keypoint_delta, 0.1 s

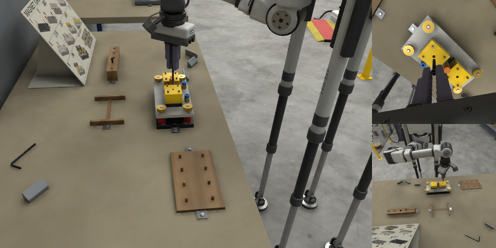R -29 434 894, 0 100 0, -88 0 47, 8. Base. Camera 608, 1 58 81, 100 -2 0

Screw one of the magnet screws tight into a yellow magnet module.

R500517500493500504507500496 B500500500
